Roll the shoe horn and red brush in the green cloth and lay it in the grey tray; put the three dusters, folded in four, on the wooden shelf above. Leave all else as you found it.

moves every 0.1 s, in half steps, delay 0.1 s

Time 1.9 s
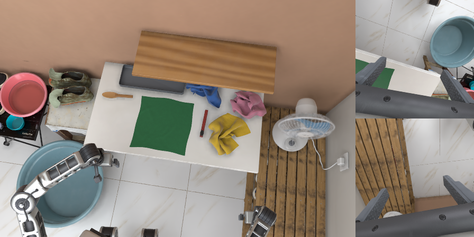C571 R578860260500600500400500504110e535787205 L416838314500600500400500503110e357795274

hold
B500500496
B500500485
B500500471
R501500499 L503500500 B500500457
R501500496 B500500445
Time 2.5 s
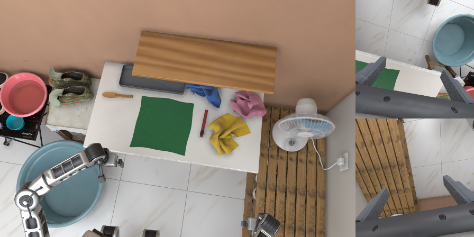C571 R581860251500600500400500510110e535787200 L423838314500600500400500509110e360795276

B500500436
L501500499 B500500430
B500500426
B500500426
R501500499 B500500429
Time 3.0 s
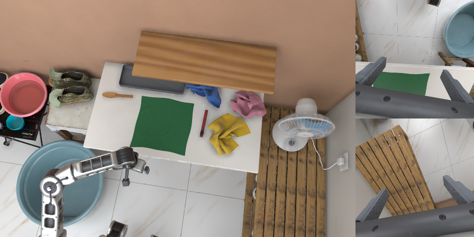C571 R590860204500600500407500537110e530787167 L455838309500600500407500537110e387795291

R500500500 B500500435
B500500444
B500500456
L499500501 B500500469
R500500503 B500500483
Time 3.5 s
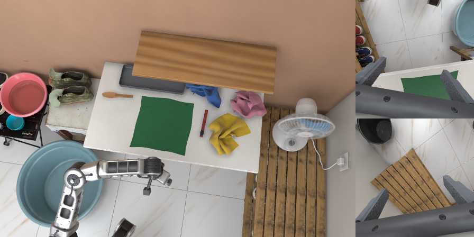C571 R588860172500600500416500554110e523787147 L476838301500600500416500554110e405795296

L499500501 B503500495
R500500503 L499500501 B511500500
B523500501
B535500500
B546500500
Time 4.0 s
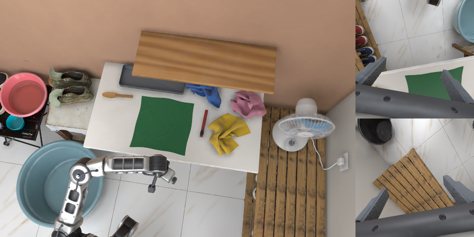C571 R591860176500600500416500555110e525787150 L480838306500600500416500554110e408795300

B554500499
B560500499
R501500501 B564500499
B566500500
B565500500
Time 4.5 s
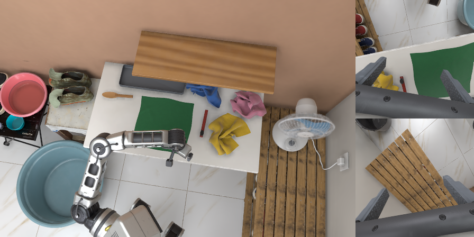C571 R610860205500600500416500555110e545787181 L499838335500600500416500555110e428795331

B561500500
B555500500
B548500500
B539500499
B528500499
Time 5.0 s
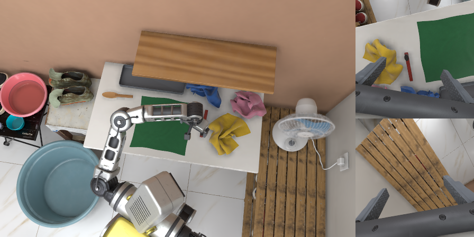C571 R625860228500600500416500555110e558787201 L514838357500600500416500555110e442795351

B516500500
B505500503
B500500512
B499500528
R500500503 L497500503 B500500544
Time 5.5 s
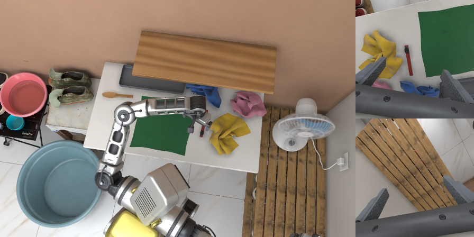C571 R629860238500600500414500552110e564787211 L513838364500600500414500551110e442795357

R499500504 B500500557
B501500565
R500500503 B501500570
B500500570
B500500566
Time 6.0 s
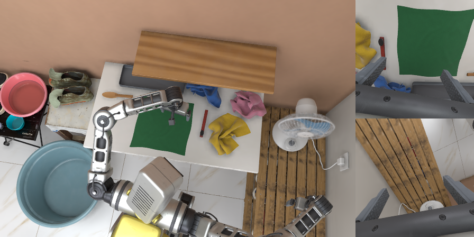C571 R629860275500600500405500532110e571787232 L489838373500600500405500532110e424795352

L499500499 B500500557
R501500499 B500500545
B500500531
L503500500 B500500515
R501500496
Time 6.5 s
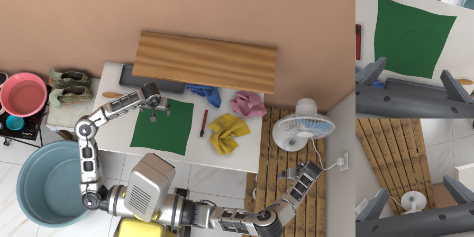C571 R624860304500600500401500515110e575787254 L469838376500600500401500515110e406795342

L503500500
hold
L500500500
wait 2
R496500502500498500500 L497500500500498500500
R493500505500494500500 L493502502
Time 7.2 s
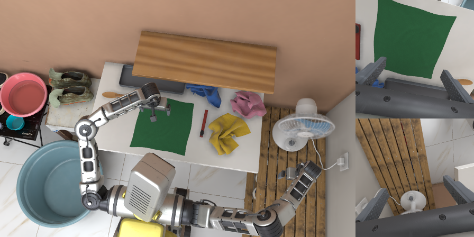C571 R624860303500600500401500515110e575787254 L470838376500600500401500515110e407795343

R488498508500490500500 L486504503500494500500
R479496511500484500497 L479504505500492500496
R471496517500478500500 L471506506500488500500
R464496522500474500497 L465506506500486500500
R460496523500470500500 L459508509500484500500
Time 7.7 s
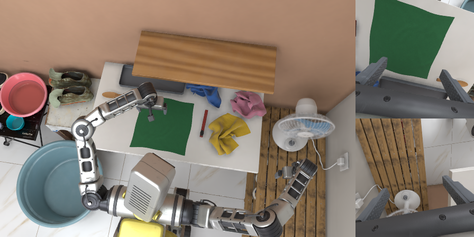C571 R619859306500600500400500503107e574786253 L465839377500600500400500509106e403795342

R459494525500466500500 L458508510500482500495
R457496526500466500500 L458510510500482500500
R457498526500466500496 L460510512500482500500
R456496525500466500500 L460510512500482500500
R457496526500466500497e507508495 L461510510500482500495
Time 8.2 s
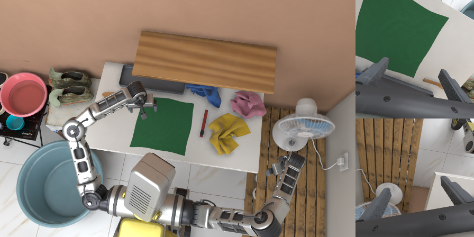C571 R608858312500600500404500473100e572785253 L454841379500600500400500493101e393797342

R457498526500466500500e511512497 L462510512500482500500
R459498527501466501500 L464510513500482500497
R457498526500464500500 L464512513500482500500e478500491
R457498526499464501495 L465512512500482500500
R460498526499466501500 L468510511500482500500
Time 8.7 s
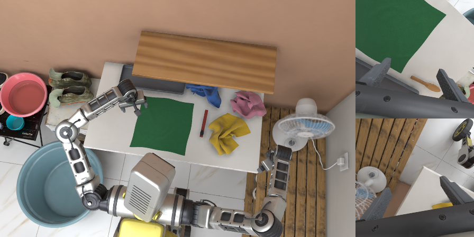C571 R597857319501600500417501444097e573786253 L444844382500600500403500476093e386798340

R459498527501466501497 L468512511500482500495
R459500527501466501500 L469514513499482501500
R459500527500466500497 L472512513499482501497
R460500526500466500500 L474512514500482500500
R462498527500466500497 L474512511500482500500
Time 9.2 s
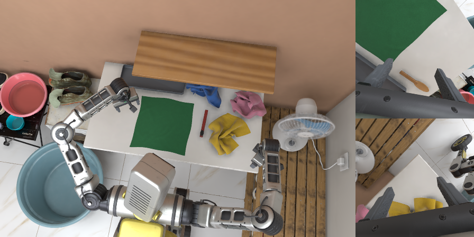C571 R586857327500600500439500420086e574786257 L436848386500600500408500460085e381800339

R462498527500466500500 L476512511500482500500
R460500529500466500497 L481512512500482500495
R459500527501466501500 L481512512500482500500
R462500527501466501497 L481514512501482501497
R462498527500466500500 L484514512501482501500
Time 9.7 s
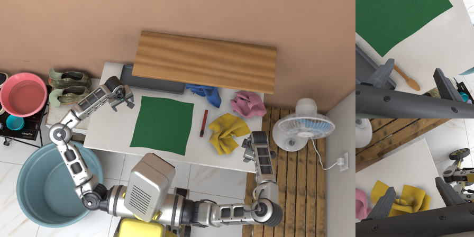C571 R575857334500600500468500405080e574786264 L430851389500600500417500445080e378802339

R462500527500466500497 L486514512500482500500
R462500527500466500500 L486514512500482500500
R462500527501466501497 L486514512500482500495
R462500530501466501500e504510531 L487514515500482500500
R463500529500466500497e510516533 L487514515500482500497
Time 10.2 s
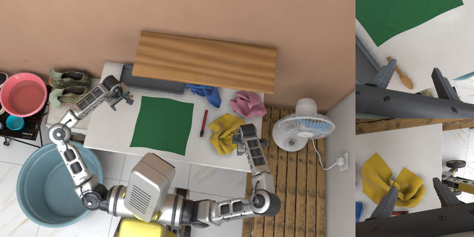C571 R565857341500600500499500400071e573785272 L425855392500600500427500431072e377803339

R463500529500466500500e504510534 L488514516500482500500
R462500527500466500495e494504533 L488516516500480500497
R460502529500466500500e495508536 L488516516500482500500
R460502529500466503495e499512537 L490516517500482500500
R459502527501466501500e496510537 L490516517500482500500
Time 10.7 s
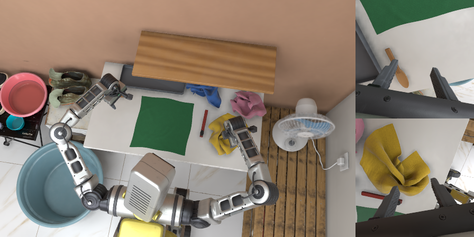C571 R554857349501600500531499405063e573788281 L422859396500600500440500420066e377805340

R457504529500464500495e495512538 L490516517500482500495
R457506529500464500500e495516541 L491516519500482500500
R459506530500466500495e495518541 L492516520500482500497
R460508529501466501500e495522541 L494518519500482500500
R460508529501466501496e493522540 L491518519501482501497
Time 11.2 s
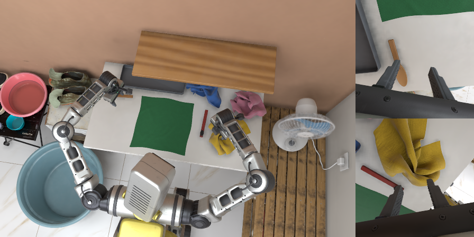C571 R543858357500600500560500420048e572792292 L420863401500600499455500411058e379807342

R465510530500466500500e488516540 L494518519501482501500
R465512530500466500497 L495516520501482499497
R467514530500466500500 L497518521501482499500
R470514530500466500500 L497518521500482500497
R476514529501466501500 L498518520500482500500
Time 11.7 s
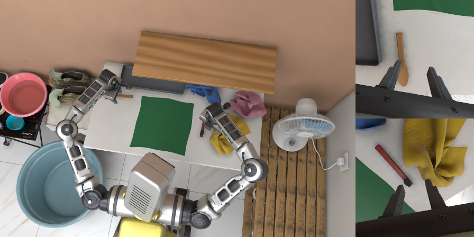C571 R533861365500600499582499443041e568795303 L418868407500600500471500404052e381810344

R479518529501468501500 L498520520500482500500
R484526526500470500500e490524529 L500518521500484500500
R488534525500474500500e499534528 L501516520500484500496
R492540520500478500500e504538525 L502512515500488500500
R497540516500484500500e504534520 L501510511500490500500
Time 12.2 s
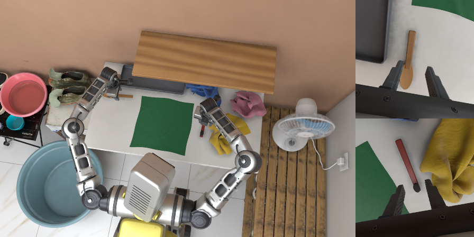C571 R528867372500600500595500469041e564801311 L418873412500600500486500401045e386813347

R499534510500490500500e502526513 L500508508500494500500
R499520507501494501500e502516507 L502504504500496500500
R497508503e503508503
R500502500501498499500
hold
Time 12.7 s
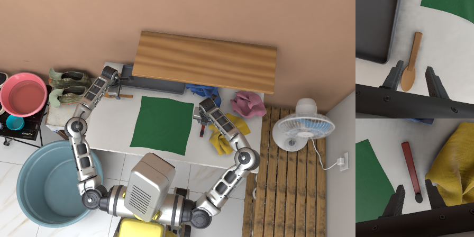C571 R527874375499600500598500478041e565807314 L418874414500600500492500400045e388815349

R500500500500500500500
R500500500500500500497 L499502501
R500504500 L499504501
R500508500 L500508503500500500496
R501514499499500501495 L500514506
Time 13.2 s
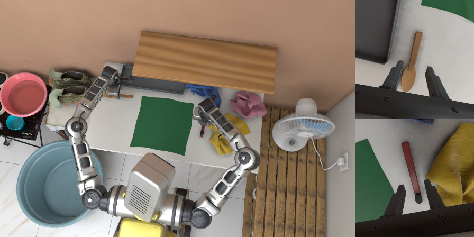C571 R527875375500600500598500479038e565806314 L418875414500600500492500400045e388815349

R501522499499500501494 L502520507
R501528499 L503526506
R500528500 L502528504
R500524500 L500524503
R500518500 L500518500
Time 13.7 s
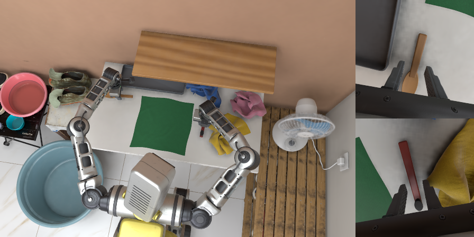C571 R527882375500600499598500479032e565809316 L418882416500600500492500400041e389819350

R500512500 L500514500
R500508500 L500510500
hold
L500500500
R500500500500500500468 L499498501500500500460
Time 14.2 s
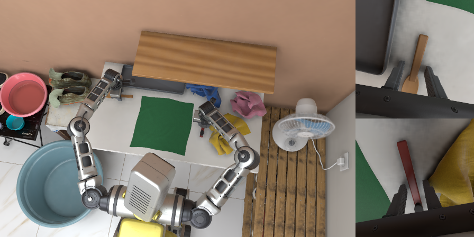C571 R527884375500600500598500479032e565810316 L418884416500600500492500400041e389820350

hold
L501500499
hold
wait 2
L500498500
L500494500
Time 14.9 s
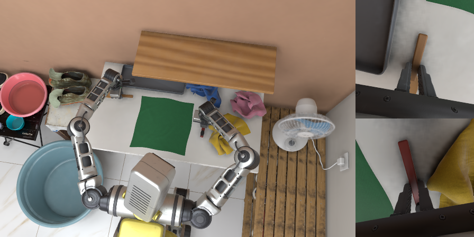C571 R527884375500600500598500479015e565810316 L418884416500600500492500400015e389820350

L501488499
L504484498
L508480494e503482497
L514478491
L522480485
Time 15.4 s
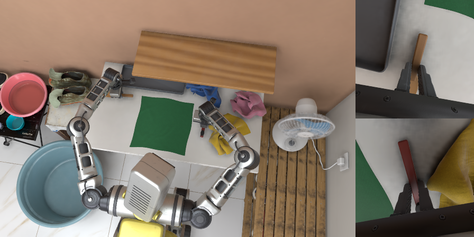C571 R527884375500600500598500479015e565810316 L419880415500600500492500400015e389817350

L529488477
L542490465
L554490455500502500500
L564492447
L572494444500502500500
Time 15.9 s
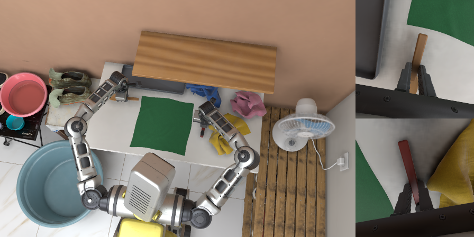C571 R527884375500600500598500479015e565810316 L429877407500600500491500400015e389812348

L577494448500504500500
L578496452e533480500
L577500462499502499500e543486504
L579500469499504499500e550492505
L585502475
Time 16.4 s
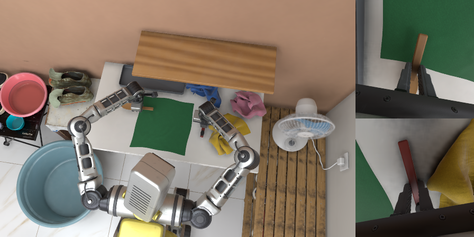C571 R527884375500600500598500479015e565810316 L449875394500600500489500401015e395807348

L589504476500502500500
L591506477500504500500
L587506479
L573508482
L555510487501502499500
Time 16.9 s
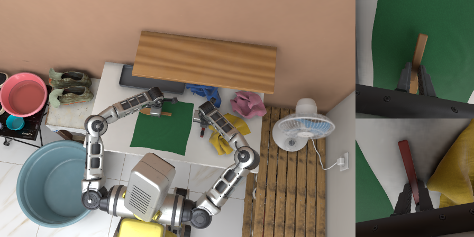C571 R527884375500600500598500479015e565810316 L472876388500600500486500401015e413809349

L534512493
L518514498
L508516500
L506518500
L504516498
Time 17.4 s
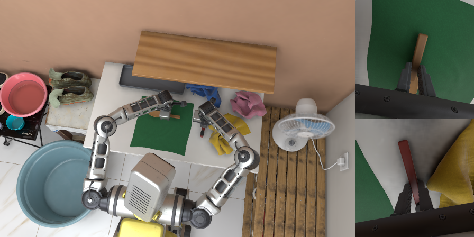C571 R527884375500600500598500479015e565810316 L481880386500600500485500401015e420811350

L503514500
L500510500
L499506501
hold
hold
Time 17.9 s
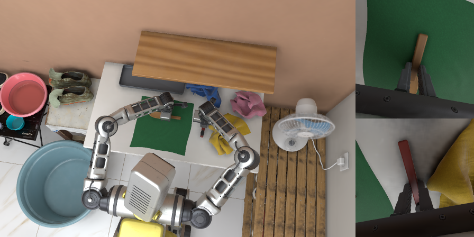C571 R527884375500600500598500479015e565810316 L482883386500600500485500401015e421813350

L500500500
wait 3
L500500500500500500512
hold
hold
L500498500
L500498500500500500509
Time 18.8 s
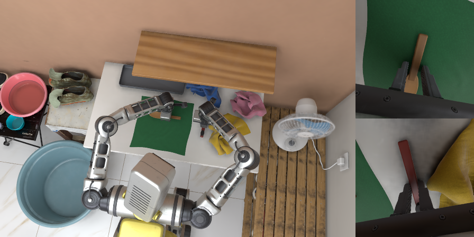C571 R527884375500600500598500479015e565810316 L482883386500600500485500401027e421813350

R500498500 L500498500
R500494500 L500494500
R500488500 L497480500
R497484500 L494470503
R496480502 L485474508
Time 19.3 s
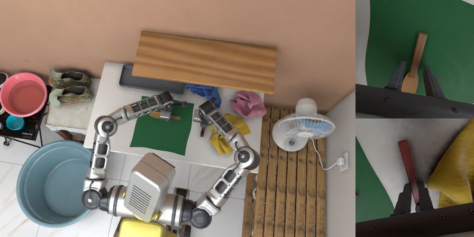C571 R527882375500600500598500479015e565809316 L481880386500600500485500401036e420812350

R493478502e500494497 L472484513
R492478500e503502500 L449490521
R490482502e503508503 L429494530
R483486504500494500500e500518508 L415496537
R479490502500488500500e499522510 L411498538
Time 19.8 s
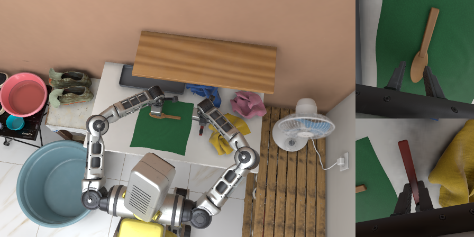C571 R524876375500600500598500481015e565810316 L466877393501600500485500401036e409810350

R486494501500490500500e499514507 L417498538
Re500504503 L429500533
L458500519
L485502505
R500500500
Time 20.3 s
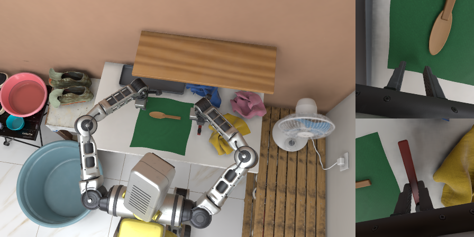C571 R523875375500600500599500485015e565812317 L452876399501600500485500401036e400811350

L500500500
L499500501
R500494497501498499500 L494500503
R501486493e501484490 L488500508
R503472484500496500500e503472481 L475500513
R506462476500494500500 L464500519
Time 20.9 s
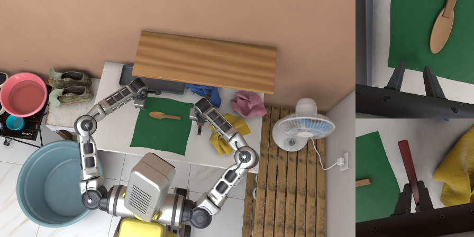C571 R523874374500600500599500486015e565809315 L450876400500600500485500401036e398811350

R510458466500490500500 L457500523
R515462460500490500500 L452502526499500501500e487504499
R519466455500490500500 L448500528e487504499
R522472452500488500500 L448500528e486504498
R525480452499488499500 L453502525e486508498
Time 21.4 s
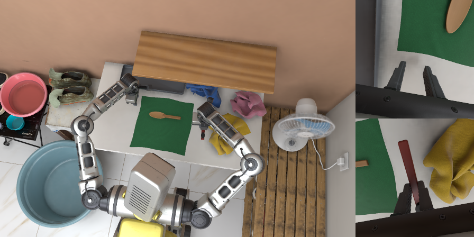C571 R526864365500600501600500494015e570805308 L439876406500600499485499401036e395812350

R525486458499490499500 L461500522
R520492469500492500500 L472500515
R515496481 L483500509
L493500505
R501500499 L496500502
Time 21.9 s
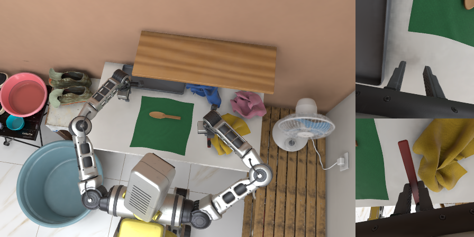C571 R532861355500600501600500502015e577805298 L429877411500600500485499401036e393814350

hold
L500500500
hold
R501500499
R506498500
R513494498
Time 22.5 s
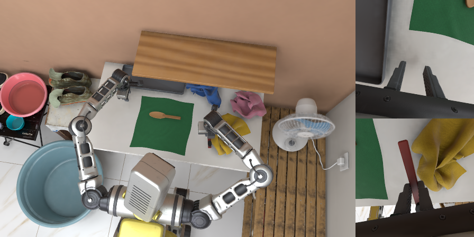C571 R532861355500600501600500502015e577805298 L429877411500600500485500401036e393814350

R518492498500502500500
R525490496e505490483
R532486494499504499500e506488478
R536482493e507488474
R541482491500504500500e510492471
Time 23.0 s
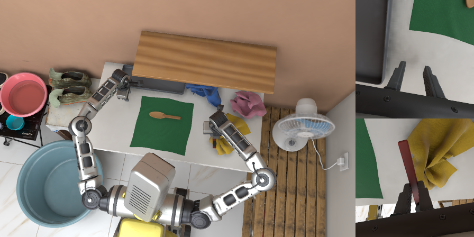C571 R538858354501600501600499500015e578804295 L429877411500600500485500401036e393814350

R546480488500506500500e510490466
R549478485500506500500e510490463
R552478482500506500500e509490460
R556476478500508500500e511490458
R558476475499508499500e509492457
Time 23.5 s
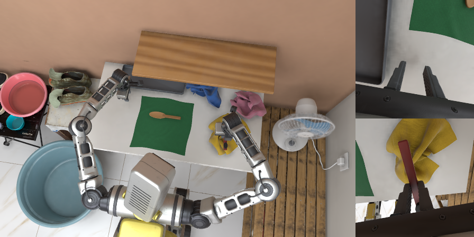C571 R551852350500600501600500495015e581801285 L429877411500600500485500401036e393814350

R558476472499508499500e508494456
R559478467500508500500e508496453
R558480463500508500500e508496450
R559484459499508499500e508500450
R557486458499508499500e506504452
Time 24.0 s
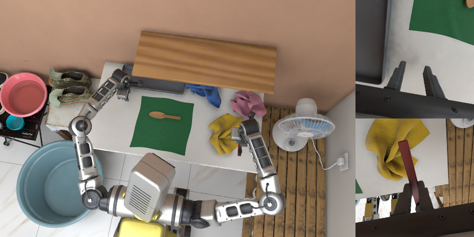C571 R567846342500600501599500487015e584800273 L429877411500600500485500401036e393814350

R554490455500506500500e506506452
R550494454500506500500e506510452
R546500453e505512453
R543506453499502499500e506518454
R539512454e506522457
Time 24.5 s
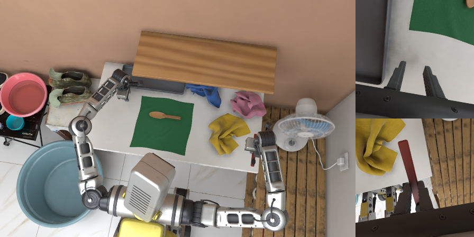C571 R581845329500600501598500482015e585803259 L429877411500600500485499401036e393814350

R532518456499498499500e508530461
R525524461499494499500
R515528468500490500500e517558478
R507528477500488500500e519570491
R502524486499488499500e519570503
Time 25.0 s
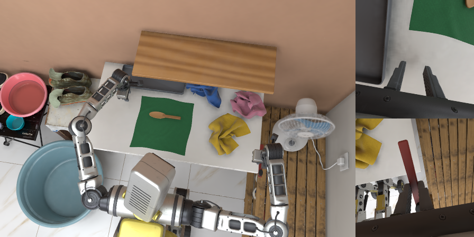C571 R588851319500600501599500487015e589813249 L429877411500600500485500401036e393814350

R498520493499488499500e515562508
R494518497500488500500e509544511
R493516499499486501500e506532508
R492516500499486501500e506528505
R487516505500484500500e505522510
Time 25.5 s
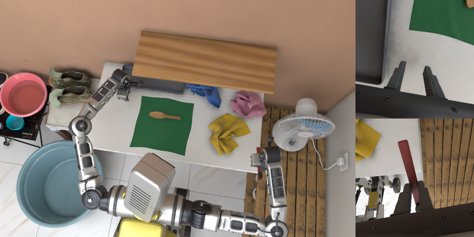C571 R587856318500600500600500500015e592828251 L429877411500600500485499401036e393814350

R485514508500482500500e506518511
R483514509500480500500e503514511
R482512511500478500500e503512514
R479508514500478500500
R481504515500476500500
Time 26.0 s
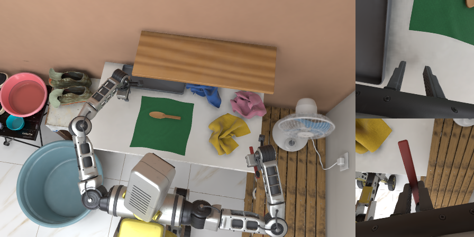C571 R582860320500600500598500520015e593833255 L429877411500600500485500401036e393814350

R480504517500476500500
R480502517500476500500e501506523
R481498515500478500500e501494517 Le501496499
R482496514500478500500e501490514 Le501498499
R481492515501476501500e499494518
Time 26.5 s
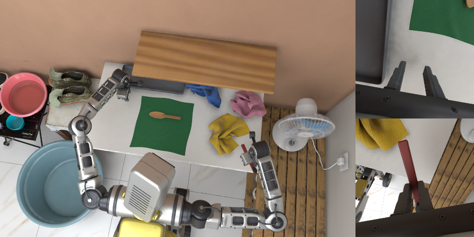C571 R577860324500600500593500537015e593834260 L429877411500600499485499401036e393814350

R481490515500476500500e501490520 Le501500499
R484490512500480500500e499490516
R486490509500484500500e498490511
R488492508500484500500e499492513
R490490508500486500500e498490509
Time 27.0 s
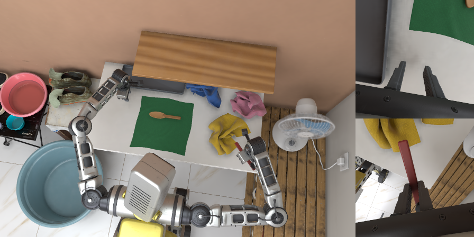C571 R573858327500600500584500554015e593832264 L429877411500600500485500401036e393814350

R495490506500488500500e499490507
R495490506500488500500e499490507
R493492505500490500500e499492507
R494492503500492500500e499492504
R497494503500494500500
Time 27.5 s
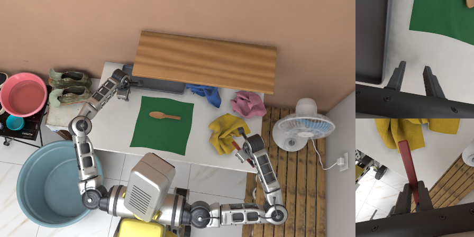C571 R571856329500600500578500563015e593830266 L429877411500600500485500401036e393814350

R499494501500494500500
R499496501
R499498501500498500500
hold
hold
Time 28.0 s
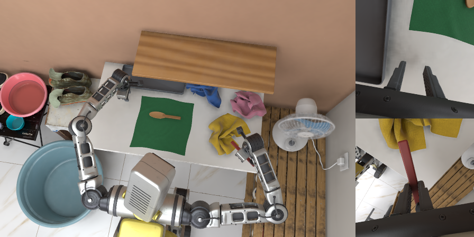C571 R571854329500600500575500566015e593829267 L429877411500600500485500401036e393814350

R496500502500498500500
R487500505
R476502511500496500500
R468502517500492500500
R457504523500488500500
R446506529500486500500e493480537
